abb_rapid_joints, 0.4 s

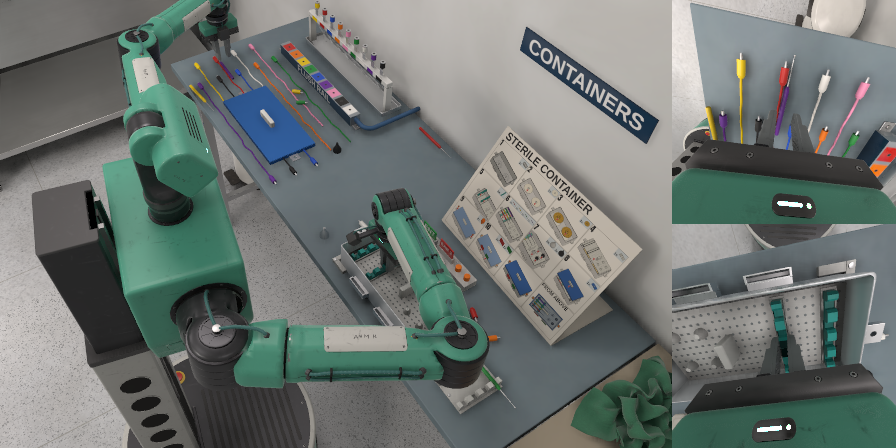R joints 88 22 -95 108 85 -85 74, 496 -9 53, 1 0 -100, -22 98 0, 11. L joints 107 94 -114 49 -86 84 57, 317 926 58, 0 -1 -100, 98 21 0, 22. Torso joints 603. Base. Camera 83 -794 1274, 21 60 -77, 94 -34 0
T_ROB_R: MoveAbsJ [87.7,21.6,-95.2,108.0,85.3,-84.7,73.9], vmax, fine, tool0;
T_ROB_R: g_MoveTo 10.9;
T_ROB_L: MoveAbsJ [107.5,93.6,-113.8,48.7,-86.1,84.3,57.0], vmax, fine, tool0;
T_ROB_L: g_MoveTo 22.0;
Set_torso [603.3];
Set_base [0.0,0.0,0.0];

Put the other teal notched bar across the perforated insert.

T_ROB_R: MoveAbsJ [87.7,21.7,-95.2,108.0,85.4,-84.8,73.8], vmax, fine, tool0;
T_ROB_R: g_MoveTo 25.9;
Set_base [0.0,-0.2,0.0];
